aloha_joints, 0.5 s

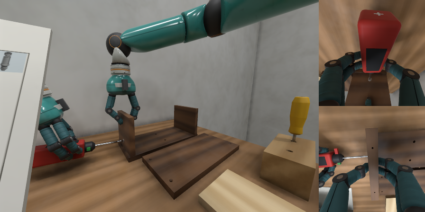R joints 124 59 -98 96 105 -75 149, 532 -150 113, 0 -2 -100, -2 -100 2, 9, tips 0 -11 143, 12 16 146, -12 16 146. L joints 120 45 -102 88 -63 48 56, 535 -12 55, -1 -38 -93, 100 0 -1, 35, tips 0 27 145, 12 -25 146, -12 -25 145. Torso joints 403. Base. Camera 174 -51 211, 82 -56 -14, -57 -83 0
[2.089, 0.785, -1.780, 1.528, -1.098, 0.843, 0.979, 0.28, 0.000, 0.027, 0.145, 0.012, -0.025, 0.146, -0.012, -0.025, 0.145, 2.162, 1.037, -1.718, 1.668, 1.839, -1.315, 2.608, 0.07, 0.000, -0.011, 0.143, 0.012, 0.016, 0.146, -0.012, 0.016, 0.146, 0.403, 0.000, 0.000, 0.000]

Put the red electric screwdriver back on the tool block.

[2.093, 0.801, -1.780, 1.552, -1.111, 0.820, 0.980, 0.16, 0.000, -0.011, 0.126, 0.012, 0.004, 0.134, -0.012, 0.003, 0.135, 2.149, 1.028, -1.719, 1.668, 1.838, -1.295, 2.608, 0.00, 0.000, 0.020, 0.124, 0.012, -0.013, 0.132, -0.012, -0.014, 0.132, 0.402, 0.000, 0.000, -0.001]
